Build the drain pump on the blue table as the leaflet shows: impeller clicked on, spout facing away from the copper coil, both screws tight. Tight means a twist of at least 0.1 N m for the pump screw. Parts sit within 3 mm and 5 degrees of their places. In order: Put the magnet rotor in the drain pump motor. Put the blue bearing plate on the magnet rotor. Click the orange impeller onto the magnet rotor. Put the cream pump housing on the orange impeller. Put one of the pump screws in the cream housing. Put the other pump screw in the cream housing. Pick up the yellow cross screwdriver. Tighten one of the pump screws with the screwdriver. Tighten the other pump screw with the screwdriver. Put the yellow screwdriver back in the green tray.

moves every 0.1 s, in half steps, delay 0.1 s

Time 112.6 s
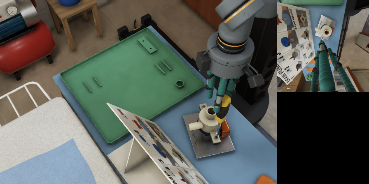C554 R542697383497600496534505594038e565616440

R518512502502614501500
R517512499502616501500
R513512494503614499500
R510512495501606498500
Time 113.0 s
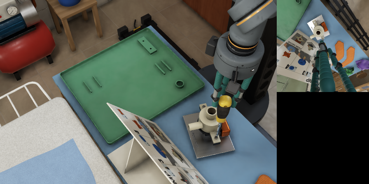C554 R546697383495600500588505546038e570618438

R505512496501568498500
R502512497503526499500
R499512497
hold
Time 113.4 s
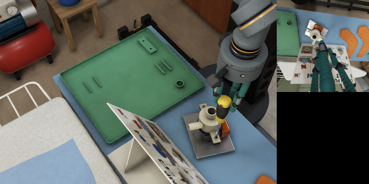C554 R548697382496600502599504487038e570621435

R497510501
R497502501
R498496503500492500500
R493494507500454500500
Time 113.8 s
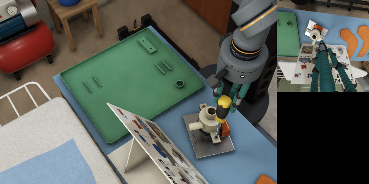C554 R548697382496600503599504487038e570621435

R485494509500410500500e499488513
R483496504502390501500e494488513
R485500498502386501500e488486511
R480500497500386500500e484488511
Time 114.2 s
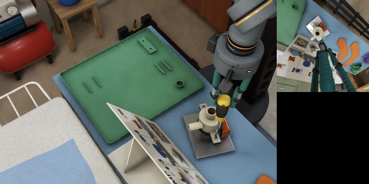C554 R545696383495600501591504541038e569619437

R483498497500386500500e478488510
R485498490500386500500e475494506
R487500487500384500500e474500500
R489502484499386497500e472504496
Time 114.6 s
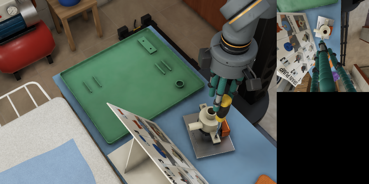C554 R542696382496600497529504596038e565617439

R495500485498386499500
R495500485498386499500
R502500482500386500500
R504500482500386500500
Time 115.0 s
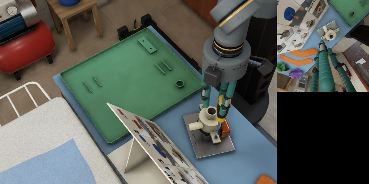C554 R540696379500600495447504585038e559618438

R511500483500384500500
R510500485501384498500
R512500489501386498500
R511502493499386497500
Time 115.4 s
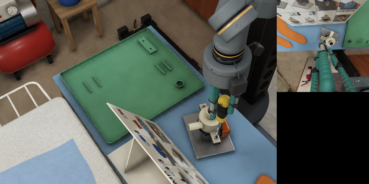C554 R542696375504600498401504515038e555623434

R519502496500386500500
R519500500500386500500
R520500503500384500500
R516500508500384500500
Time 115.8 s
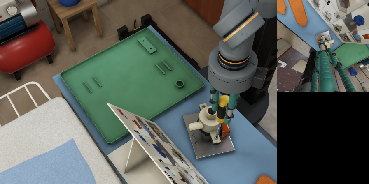C554 R546696374505600502424505436038e554627430

R514500511500392500500
R506498506501434498500
R501500503
hold
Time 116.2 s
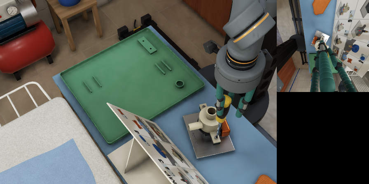C554 R548696376504600504485505401038e555627430

R500500500500500500500
R503498502499498502500
hold
hold
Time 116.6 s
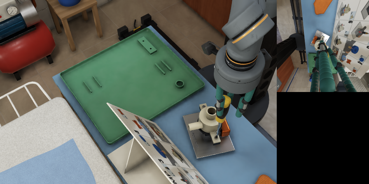C554 R548696376504600505486505401038e556627430

hold
R498502499
R498504499
R500506500
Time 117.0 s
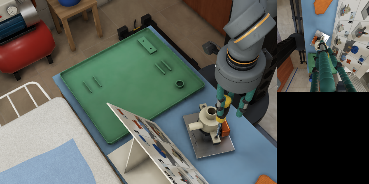C554 R548696376503600505486505401038e556627431

R498508499500508500500
R494506494500548500500
R488506493500590500500
R486506489502612501500
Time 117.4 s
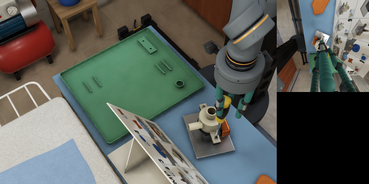C554 R548697376504600504472505404038e555627430

R484506492502616501500
R482506498500616500500
R482506503500616500500e501482513
R484506507500616500500
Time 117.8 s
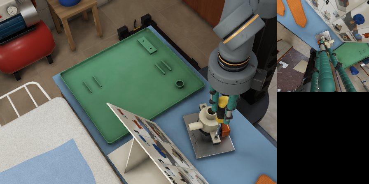C554 R544697374505600501410505456038e554627431

R487506509502616501500
R490506513502616501500
R490506513503616499500
R494506513503616499500
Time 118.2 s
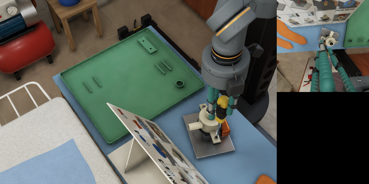C554 R541697376504600497408505539038e555622435

R498506515503616499500
R504506517502616501500
R508506514502616501500
R510506514502616501500
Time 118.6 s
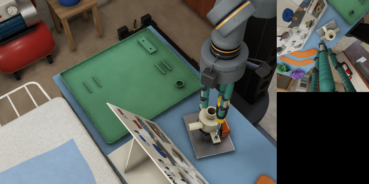C554 R540697380501600496470504595038e559618438

R513506510502616501500e532500501
R514506508502616501500e533504497
R516506505502616501500e528508494
R518506502502616501500
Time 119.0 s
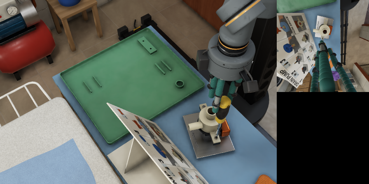C554 R543697383497600498552503586038e565618438

R517506499502616501500
R515506498500616500500
R514504497500608500500
R509498496500570500500
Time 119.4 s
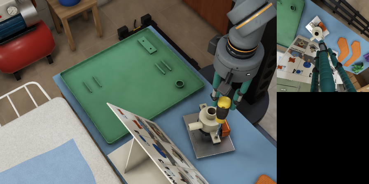C554 R546697383496600502598503517038e569620436

R499490497501520498500
R492488502501458498500
R489492507500410500500
R485498505498388499500
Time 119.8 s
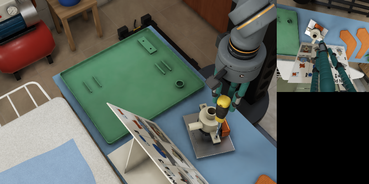C554 R547696382497600503600503500038e569621435

R485500502498386499500
R481500500498386499500
R482500496498386499500
R487500490500386500500
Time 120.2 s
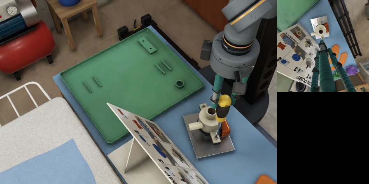C554 R543696383497600499566503575038e566617439

R491500485500386500500
R491500485498386499500
R492500483499386497500
R496498483498386499500
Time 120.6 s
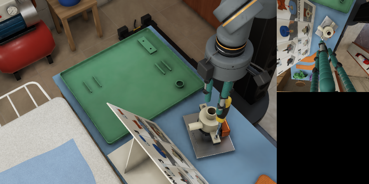C554 R541696381499600497497503600038e560617438

R502500482498386499500
R507500485498386499500
R508500486498384499500
R507500485499386497500
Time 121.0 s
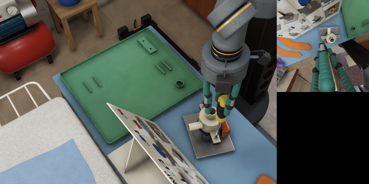C554 R541696377503600497423504564038e555621435

R511500486501386498500
R517500492500386500500
R518500497498384499500
R518500502498384499500
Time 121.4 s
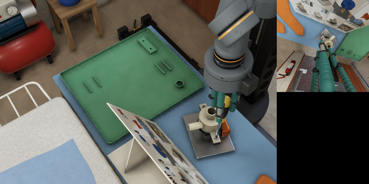C554 R543696374506600500401505484038e553627431

R516500505498386499500
R516500508500386500500
R514500508501392498500
R509500508500432500500
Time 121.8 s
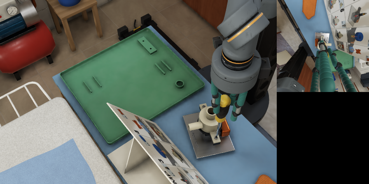C554 R547696375505600503457505410038e554628430

R502500504500476500500
hold
hold
R500500500
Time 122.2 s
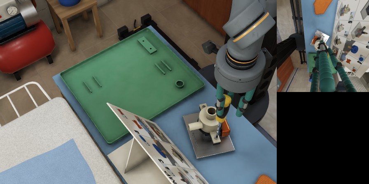C554 R548696376504600504486505401038e555628430

hold
hold
R499502502500498500500
R499506502
R499510502
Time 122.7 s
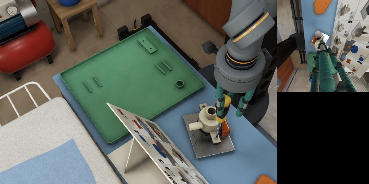C554 R548696376504600505486505401038e555628430

R498510499500508500500
R497506493502548501500
R491504492502590501500
R486504492502612501500
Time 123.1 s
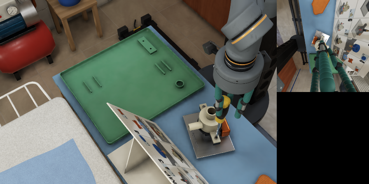C554 R547697376504600504473505404038e555628430

R483504497500616500500
R481504500500616500500
R481506500503616499500e501488510
R482506503503616499500
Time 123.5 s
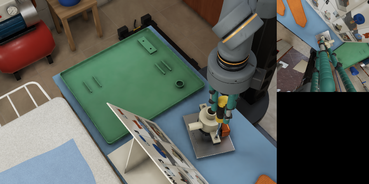C554 R544697375506600501410505456038e553627431

R489504507503616502500
R489504514502614501500
R490504515502616501500
R493504515503616499500
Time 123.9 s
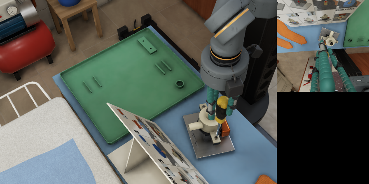C554 R541697376505600498405505529038e554622435

R499504513504614500500
R505504515503614502500
R508504517502614501500
R510504514502616501500
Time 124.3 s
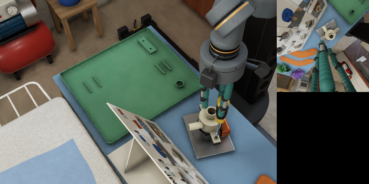C554 R540697380501600496470504595038e558618438

R510504511503616499500
R513504510503616499500
R513504506503616499500
R518504504502614501500e528510489
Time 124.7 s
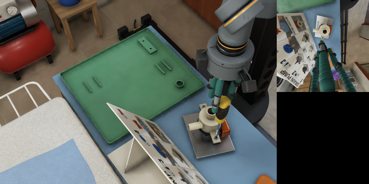C554 R542697383498600498553503585038e563616439

R519504500502614501500e527516486
R518504497502614501500e521520482
R514502492503608499500
R506496494501568498500
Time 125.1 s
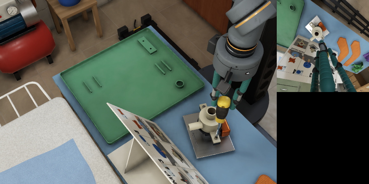C554 R546697383496600501599503516038e569619437

R501488498500518500500
R492486505498456499500
R487492506498408499500
R482498506498390499500
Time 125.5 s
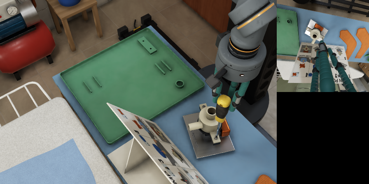C554 R547696383497600502600503501038e568620436

R481500500498386499500
R482500498498386499500
R485500493500386500500
R486498489498386499500
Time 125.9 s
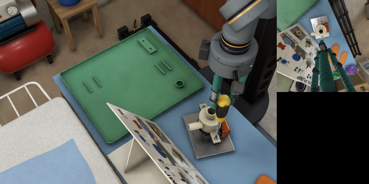C554 R543696383498600499574502567038e564617439

R488500485498384499500
R491500485498386499500
R495500485498386499500
R499500483498386499500
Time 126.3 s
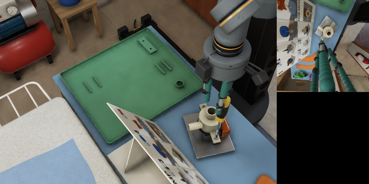C554 R540696380500600497487503599038e559618438

R502500482498384499500
R503500483498384499500
R508500486498386499500
R512500489498386499500
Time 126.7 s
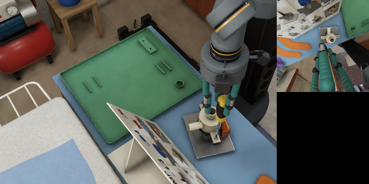C554 R541696377504600498417504555038e554622435

R514500490498386499500
R514500492498384499500
R515500495499384497500
R519500500500384500500
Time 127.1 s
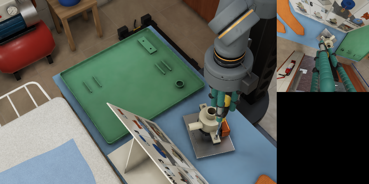C554 R543696375506600500401505484038e553626432

R518500502500386500500
R517500506500386500500
R511500512498394499500
R508500510500434500500
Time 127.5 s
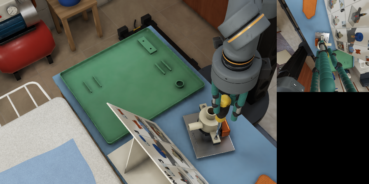C554 R546695375505600503448505415038e554629429

R503498507500476500500
R502500501
hold
hold
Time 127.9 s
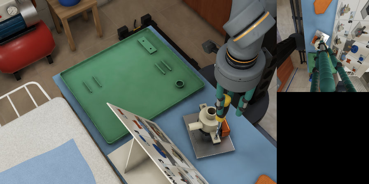C554 R548696376503600504486505401038e555627431

hold
R500504500
R501510498
R501512498
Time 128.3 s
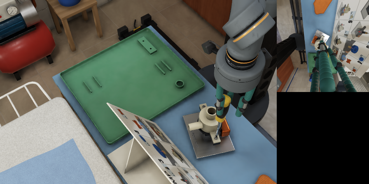C554 R548696376503600505486505401038e555628431

R498508499500506500500
R493504496500546500500
R488506493500590500500
R486506489502612501500
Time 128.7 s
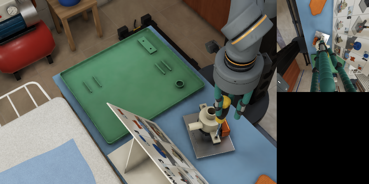C554 R548697376504600504473505404038e554628430

R484506492502616501500
R483506497502616501500
R482506503500616500500
R481506507500618500500e500474514
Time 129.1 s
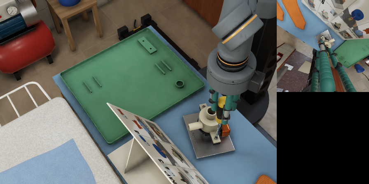C554 R544697374505600501406505466038e553628431

R483506508503616499500e505478515
R486506510503616499500e510478514
R493506512503616502500e515478517
R497506517502616501500e517476518
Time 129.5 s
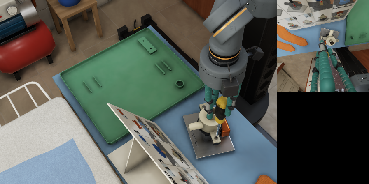C554 R540697377505600497413506549038e553623434

R501506517502616501500
R502506515503616499500
R505506515503616499500
R506504513503618499500
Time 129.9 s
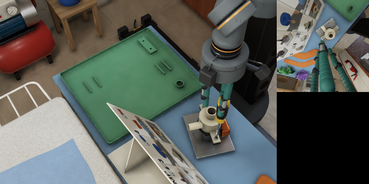C554 R540697380501600496479504598038e557618438

R513504513502616501500
R515504510502616501500
R517504506502616501500
R515504502503616499500
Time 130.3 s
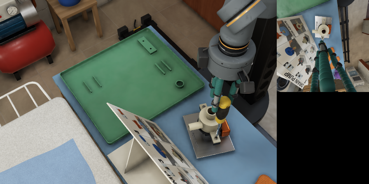C554 R543697383497600498560503580038e563616439

R515504498503616499500
R515504495503616499500
R516504493502608501500
R509496496500568500500
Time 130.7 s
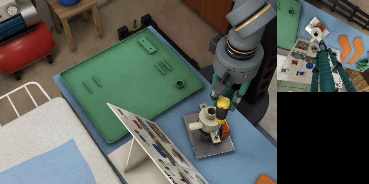C554 R546697382497600503600503507038e567619436

R503488499500518500500
R494488506498458499500
R486494508498410499500
R482498506498390499500
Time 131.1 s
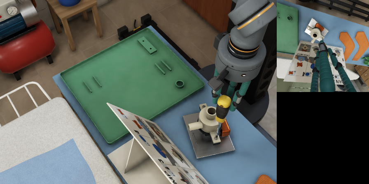C554 R546696383497600502599503510038e567619436

R484500499500386500500
R486500496500386500500
R484500495498386499500
R485498493498386499500
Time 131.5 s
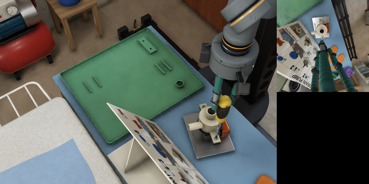C554 R543696382497600499558503581038e563616439

R484500488499386497500
R487500483499386497500
R494500482498384499500
R499500483498384499500
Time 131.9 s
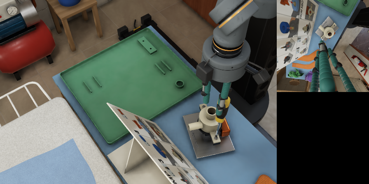C554 R540696380501600497477503597038e557618438

R502500482498386499500
R505500484498386499500
R508500486498386499500
R512500489498386499500
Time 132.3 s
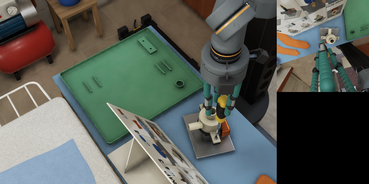C554 R541696376504600498411504546038e553622435

R514500490498384499500
R513500494498386499500
R515500498498386499500
R519500500500384500500
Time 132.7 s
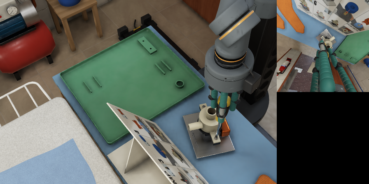C554 R544696374506600500407505463038e552626432

R518500502500386500500
R517500506500384500500
R513500510500392500500
R508500510500434500500
